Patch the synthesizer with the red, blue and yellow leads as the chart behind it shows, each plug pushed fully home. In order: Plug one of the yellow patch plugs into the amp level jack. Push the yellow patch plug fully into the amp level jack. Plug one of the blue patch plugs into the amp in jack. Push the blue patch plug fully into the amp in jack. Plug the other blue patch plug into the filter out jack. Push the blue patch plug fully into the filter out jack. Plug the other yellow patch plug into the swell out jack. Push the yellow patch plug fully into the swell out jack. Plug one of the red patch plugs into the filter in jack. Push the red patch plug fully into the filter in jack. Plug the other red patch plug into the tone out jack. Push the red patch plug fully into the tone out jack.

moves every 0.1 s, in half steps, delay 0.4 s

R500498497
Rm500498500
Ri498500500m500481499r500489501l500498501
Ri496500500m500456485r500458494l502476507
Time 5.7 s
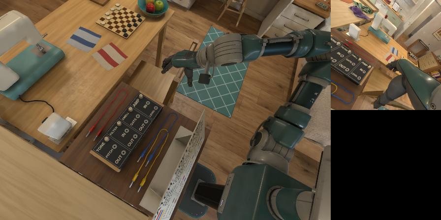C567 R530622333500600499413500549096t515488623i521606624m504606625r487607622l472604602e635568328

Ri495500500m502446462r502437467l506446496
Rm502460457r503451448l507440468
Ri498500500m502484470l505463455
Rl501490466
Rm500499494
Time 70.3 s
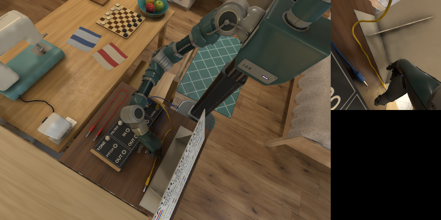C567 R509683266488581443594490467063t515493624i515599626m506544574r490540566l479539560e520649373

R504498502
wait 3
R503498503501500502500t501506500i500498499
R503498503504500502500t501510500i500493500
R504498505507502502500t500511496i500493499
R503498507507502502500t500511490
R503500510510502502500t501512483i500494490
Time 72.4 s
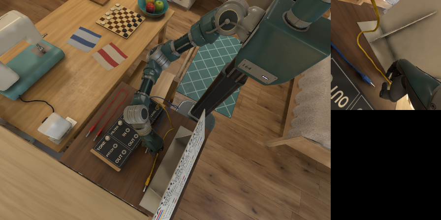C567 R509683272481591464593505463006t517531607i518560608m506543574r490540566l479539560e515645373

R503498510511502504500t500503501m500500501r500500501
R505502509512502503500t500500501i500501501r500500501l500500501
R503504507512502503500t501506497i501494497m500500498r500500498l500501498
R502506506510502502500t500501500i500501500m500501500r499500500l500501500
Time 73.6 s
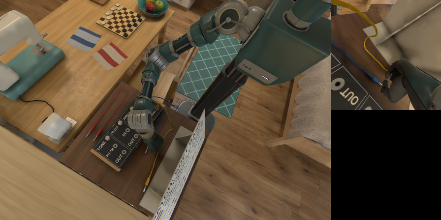C567 R509687277474596487590520462000t518537607i518557608m506543575r490540566l478539560e513643368

R501512502507502502500
R500510503507502502500
R498508501
R500506503504500502500
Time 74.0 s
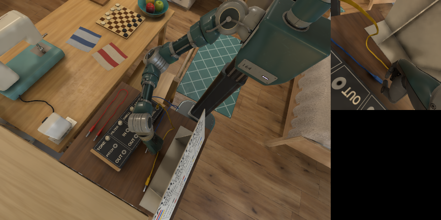C567 R508689278472596493590523462000t518537607i518557608m506543575r490540566l478539560e513643366

hold
R503500500
hold
hold
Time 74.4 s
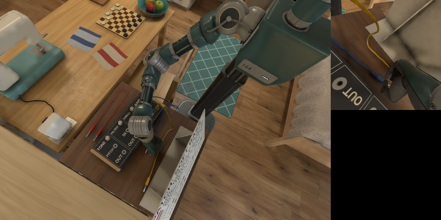C567 R508692278471596497589526463000t518537607i518557608m506543575r490540566l478539560e513643365

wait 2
R503504500
R501508502
R501516502
R501518502
R503518500
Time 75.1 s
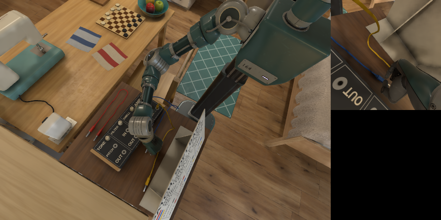C567 R508692278471596497589526463000t518537607i518557608m506543575r490540566l478539560e513643365

R503514500500500500500
R502510499499500498500
R502510496
R502508490496498498500
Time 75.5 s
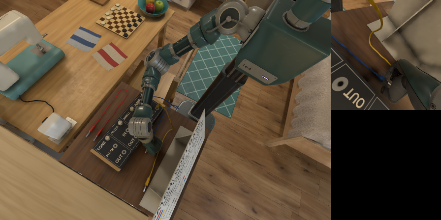C567 R507696278471596497589526463000t518537607i518557608m506543575r490540566l478539560e514644365

R502508486492496496500
R502504483491496495500i500499500
R501500482491496495500
R499498480488494494500t499504499
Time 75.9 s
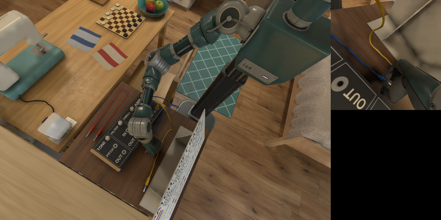C567 R507697278472596495589525463002t518534607i518558608m506543575r490540566l478539560e514644364

R499498480488494494500t500502498
R499498480488494494500t501504497i501495497m500500498r500500499l501500499
R499498480488496494500t501507496i501493496m500500497r500500497l501500497
R499498480488496494500t501509496i502491495m500500497
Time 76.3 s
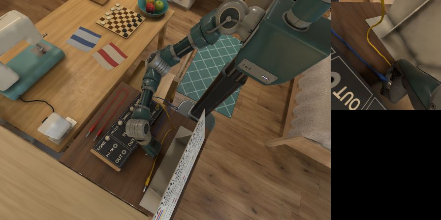C567 R507697273476596488592518464002t517535608i518559609m506543575r490540566l478539560e515645363

R499498480488496494500t501510495i502490495m500500497r500500497l501500497
R499498480488496494500m500500497r500500497
R499500480488496494500m500500497r500500497l500500498
R502500483491496495500m500500497r500500497l500500498
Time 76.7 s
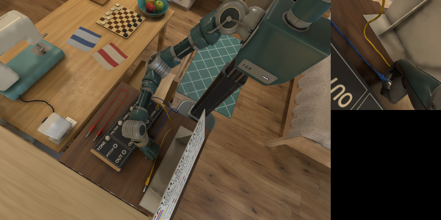C567 R507697269481596479593511466002t518534607i518559608m506544572r490540564l479539557e515645361

R503498488493496498500
R502498493496498498500i502491495m500500497r500501497l500501498
hold
Ri501491495m500500497l500501498
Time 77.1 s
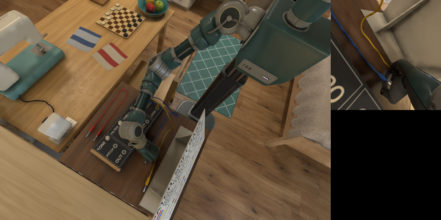C567 R506697265486595471595505468002t518534607i519558608m506544568r490540560l479539555e516646359

hold
Rt501509495m500501498r500501499l500501499
Rl500501499
Rt500507497i501493497
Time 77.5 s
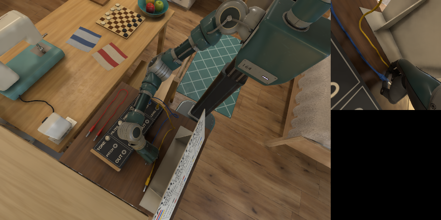C567 R507697263487594469595503469002t518534607i519558608m506544565r490541558l479540552e516646358

R501496502498500501500t500503499i500498499
R503494503496500501500t500499500i500501500m500499501r500499501l500499501
R504494505490502503500i500502500
R506494508485504504500t500497501i500502500
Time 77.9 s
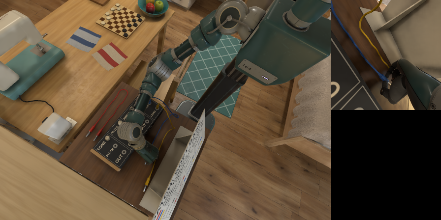C567 R506697264487594469595503469002t518534607i518558608m506545563r490541557l478542551e516646358

R506496511481504505500t500493501i499507500m500500504r500500502l500500502
R506498511478504505500t500495499m500500506l500500503e522516537
R505504509480504503500m500500506r499501504l501499503e525518534
R506508508483504504500i500501499m500500506r500500504l501498503e521514529
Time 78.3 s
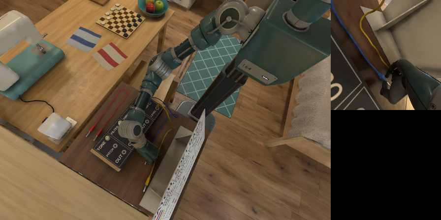C567 R507696264485592463595503468004t518533607i518560608m506544564r491540558l478541552e517647362

R505510506485504504500l501498503
R504508505487502503500m500500503r500500502
R503508503r500500502l500500502
R504508502
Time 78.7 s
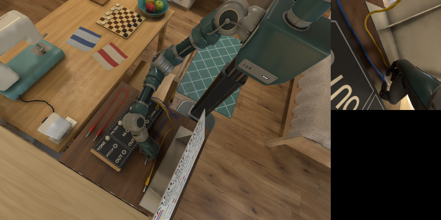C567 R507697266481585452593501465012t518528606i517566608m506543571r490541562l479539556e521650370

Rr500500502
Rl500501501
Ri500500501
hold
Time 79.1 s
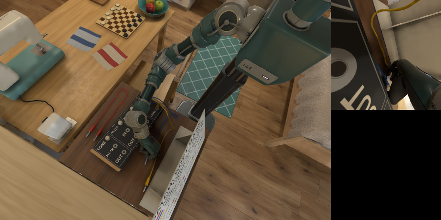C567 R507698266479582447593500464011t517528606i517566607m506543574r490540565l479539559e523651372

Rt500499501
hold
Rt500502501i500498501
R503504500500500500500t500505500i500495500
R503504500498500501500
Ri501495500
R501504502503500500500i500495500
R501504502503500500500t500502500
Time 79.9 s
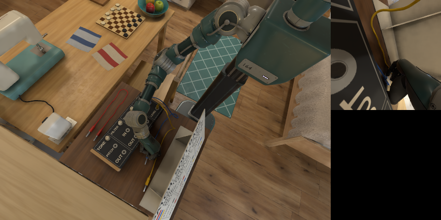C567 R507698266479582447593500464009t517530607i518564608m506543574r490541566l478539560e523651372

R501504502500500500500t500502500i500495500
Rt501503498i501496498m500500499r500500499l500500499
Rt502508496i502491496m500500497r500500497l500500497
R501504502503500500500t502513493i503487493l501500497
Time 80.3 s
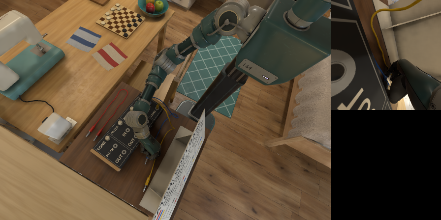C567 R507698266479582447593500464003t517533606i518560607m506543574r490541566l478539560e523651372

Rm500500497r500500497
Rm500500497r500500497l501501498
Ri496489494m500500497l501501498
Rm500500497r500500497l500500498
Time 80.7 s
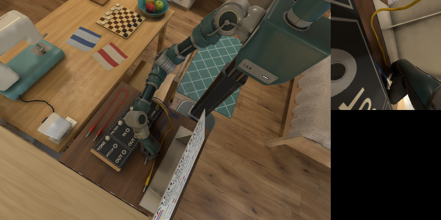C567 R507698266479582446593499463002t518534606i521558607m506543571r490541563l479539557e523651372

Rm500500497l500500498
Rt502513494i503487493m500500497r499501497l500500498
hold
R503498500m500501498r500501498l500501498
